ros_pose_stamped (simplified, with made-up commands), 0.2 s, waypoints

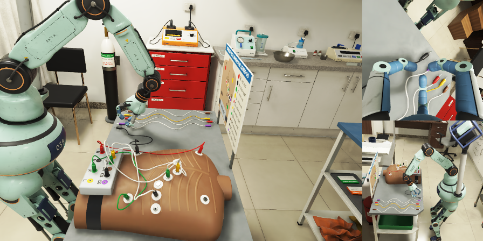R 331 141 47, -50 8 -86, -29 92 25, 25, tips 0 -20 132, 18 10 132, -18 11 133. Base. Camera 538 -828 631, 5 86 -50, 100 -2 6
pose: {position: {x: 0.3306, y: 0.1409, z: 0.0466}, orientation: {x: 0.174, y: -0.949, z: -0.087, w: 0.246}}
gripper: {position: 0.0251}
thumb: {thumb_x: 0.0000, thumb_y: -0.0205, thumb_z: 0.1323}
index: {index_x: 0.0181, index_y: 0.0101, index_z: 0.1322}
middle: {middle_x: -0.0176, middle_y: 0.0106, middle_z: 0.1328}
base: {forward: 0.0000, left: 0.0000, turn_left: 0.000}

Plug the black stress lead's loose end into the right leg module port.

pose: {position: {x: 0.3271, y: 0.1409, z: 0.0426}, orientation: {x: 0.174, y: -0.950, z: -0.087, w: 0.246}}
gripper: {position: 0.0262}
thumb: {thumb_x: 0.0000, thumb_y: -0.0206, thumb_z: 0.1323}
index: {index_x: 0.0174, index_y: 0.0099, index_z: 0.1325}
middle: {middle_x: -0.0179, middle_y: 0.0104, middle_z: 0.1323}
base: {forward: 0.0004, left: 0.0005, turn_left: -0.001}
